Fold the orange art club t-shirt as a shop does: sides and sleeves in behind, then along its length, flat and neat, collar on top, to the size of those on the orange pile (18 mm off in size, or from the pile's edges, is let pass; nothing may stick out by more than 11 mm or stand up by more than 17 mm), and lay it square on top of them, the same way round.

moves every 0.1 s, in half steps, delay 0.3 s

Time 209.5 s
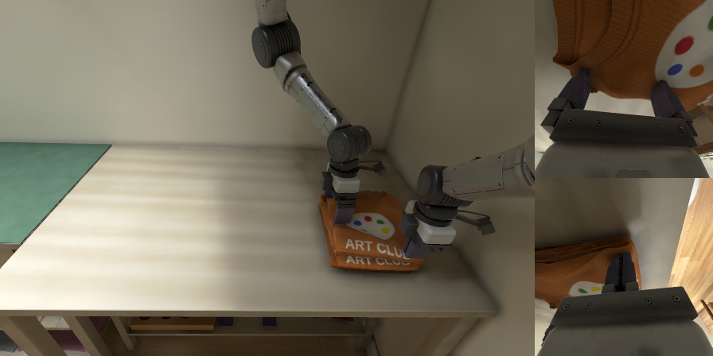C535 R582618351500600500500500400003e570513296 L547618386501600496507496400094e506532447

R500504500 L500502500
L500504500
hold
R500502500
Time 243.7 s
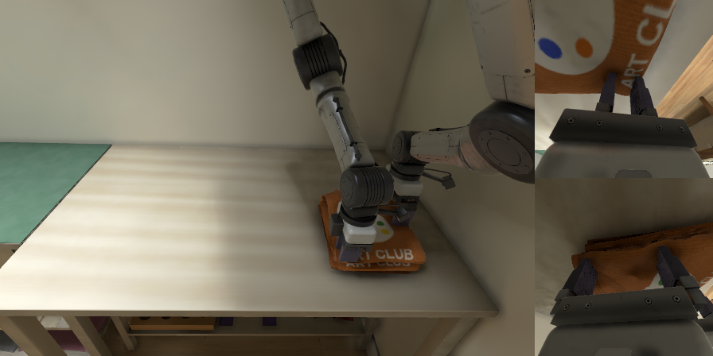C535 R583619387500600496500496400094e575528320 L547621353500600500500500400025e530537424

R500496500 L500496500
R500488500 L500488500
R500476500 L500478500
R500468500 L500468500
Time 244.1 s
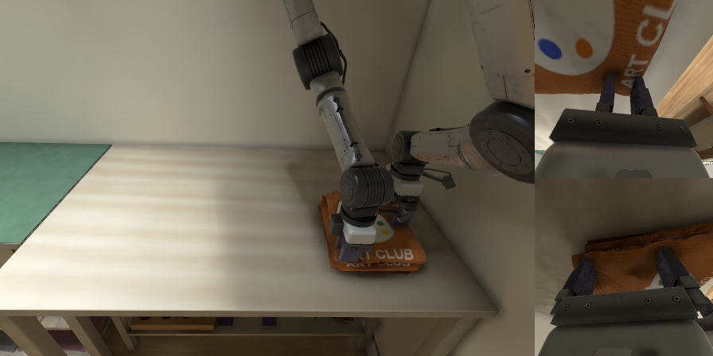C535 R583619387499600496500496400094e575528320 L547621353500600500500500400025e530537424

R500462500 L500462500
R502460499 L501462502500500500511
R501462498 L502462506e516494520
R499464496 L501460510500500500523e517494524
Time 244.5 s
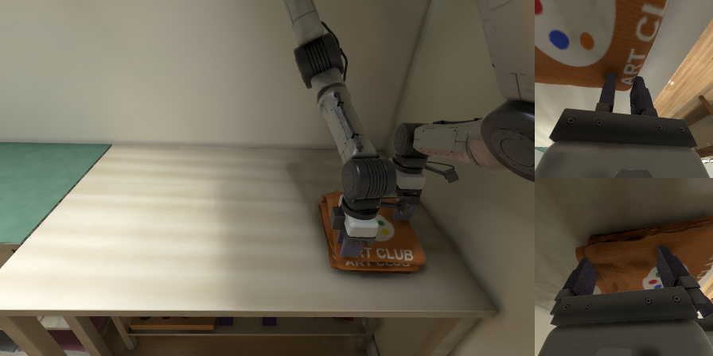C535 R583612387500600496500496400094e577526317 L547614353500600500500500400025e531537427

R497460490 L500458521e514496534
R498458486502500499500 L498454530500500500528e512496542
R497456482 L498452538e512494551
R496456478502500499500 L500452544500500500522
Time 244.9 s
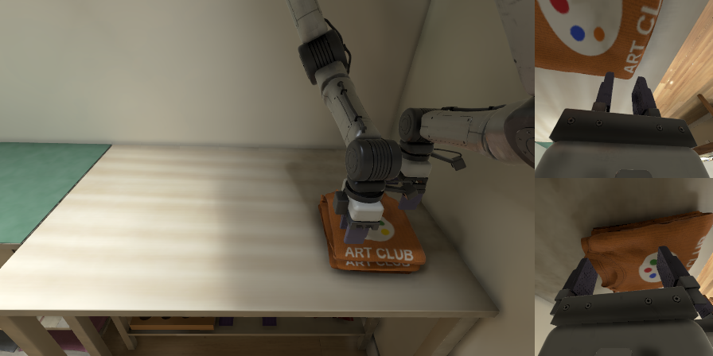C535 R583603386500600496500496400094e580524313 L547605355500600500500500400040e534536433

R496456478 L499452548
R498460478502500499500 L499454548502500499516
R496464480 L500460544
R496470480502500501500 L500466537500500500514
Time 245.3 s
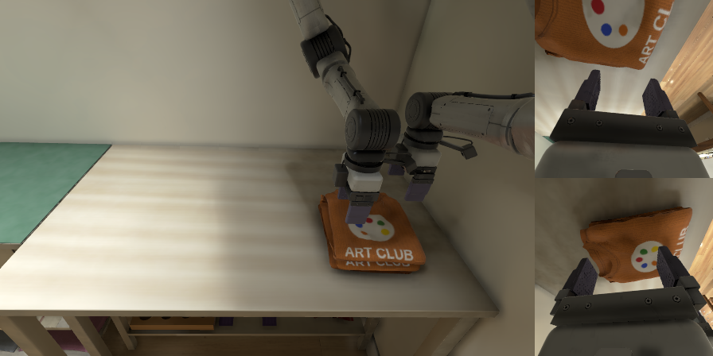C535 R582593381500600498500498400094e582520305 L546594365500600499500499400071e537535445

R498478486 L499476532
R498486492 L500484521
R499492496 L499492511
L501498504
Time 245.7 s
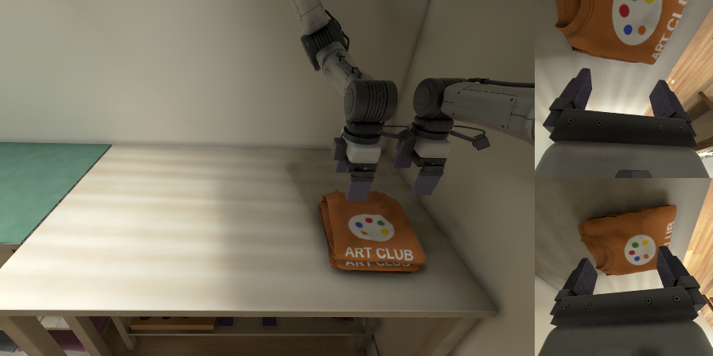C535 R582586377500600500500500400094e583517299 L546586373501600500500500400094e537533454

hold
hold
R501506502 L501506502
R501516504 L502514506e503496503
R502526506500502500500 L503526512501502502500
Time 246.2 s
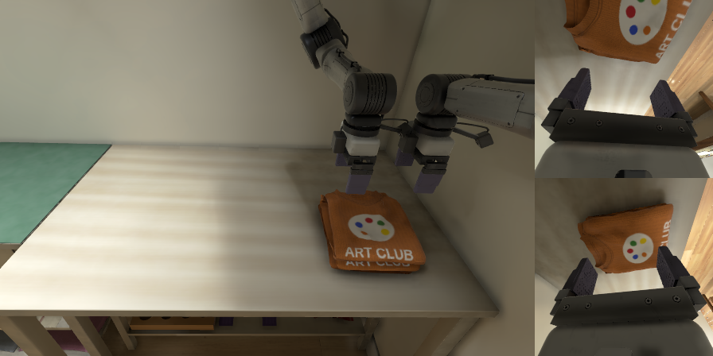C535 R582585377500600500500500400094e583516298 L546585375501600500500500400094e537532456

R502536508 L506536515
R503544510500502500500 L504544515500502500500
R501550512502502499500 L503550518
R505554511502504499500 L506554521500502500500
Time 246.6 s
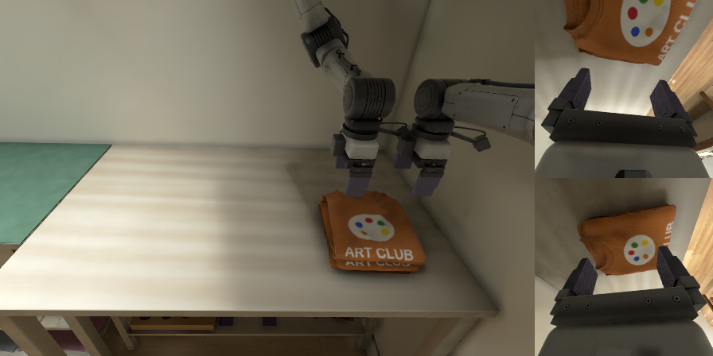C535 R582588377500600500500500400094e583518300 L547588376500600500500500400094e538532457

R505554511 L505554519500504500500
R505552511500502500500 L505552517e494502502
R503548510500502500500 L504548515500502500500e498502499
R502542506 L505542511
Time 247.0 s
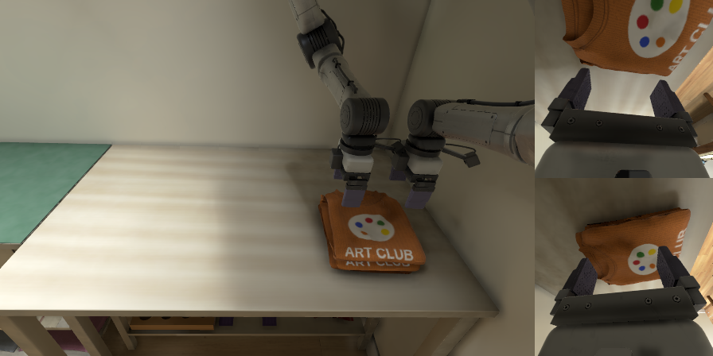C535 R583601380500600500497500400094e579523306 L548601380500600500498500400094e534534458

R501534504 L502534506
R501526502 L501528504
R501522502 L501522502
R500520500 L500520500
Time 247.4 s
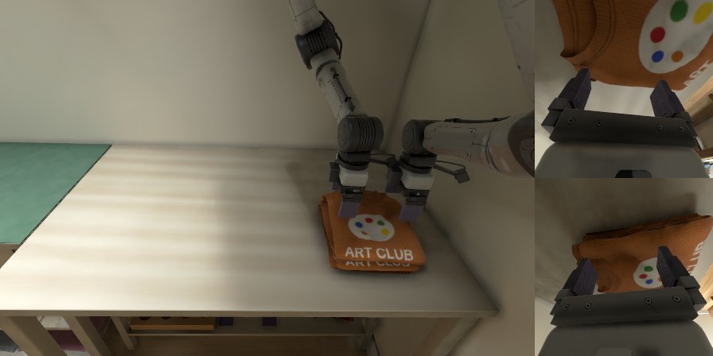C535 R583611382500600500496500400094e577526311 L549611383500600500496500400094e533535457

R499518498 L499518498
R500516500 L500516500
R500514500 L500512500
R500510500 L500510500
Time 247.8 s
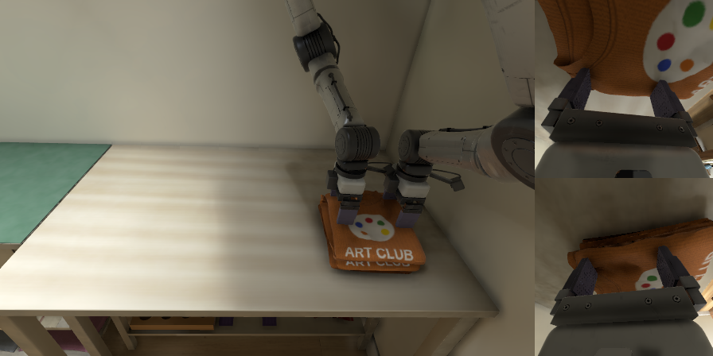C535 R584616382500600500496500400094e575528313 L549616384500600501496501400094e532536455

R500506500 L500506500
hold
L500502500
hold
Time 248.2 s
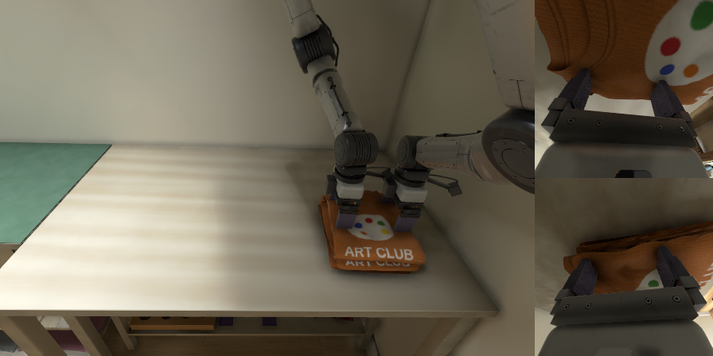C535 R584619382500600500496500400094e574528314 L549619384500600500496500400094e531536454

L498500499
R499500502500498500500 L496500499500498500500
R495500504500496500500 L496500499500496500500
R494500502500496500500 L495500497500496500500
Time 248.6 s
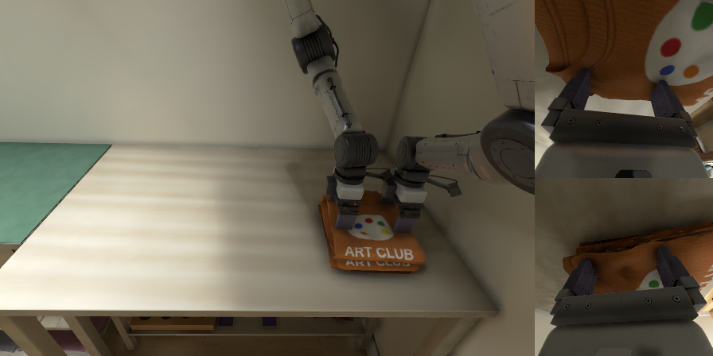C535 R583619382500600500496500400094e574528314 L549619384500600500496500400094e531536454

R494500502500496500500 L495500497500496500500
R494502502500496500500 L495500497498496501500
R495502504 L495500497
R495500504500496500500 L495500497500496500500
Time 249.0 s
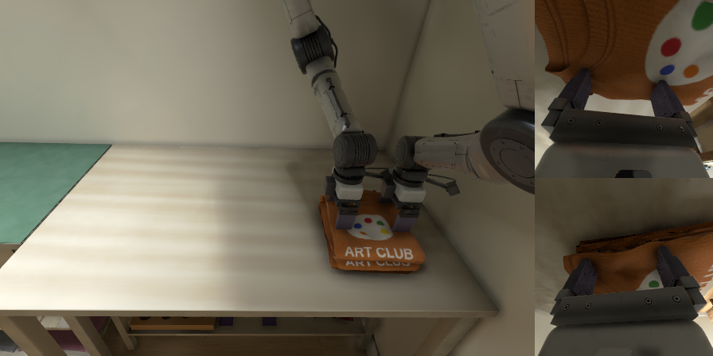C535 R583619382500600500498500400094e574528314 L549619383500600500498500400094e530536454

L495500497
R497500503500496500500 L495500497500496500500
R495500504 L496502499
R494500502500498500500 L496502499500498500500
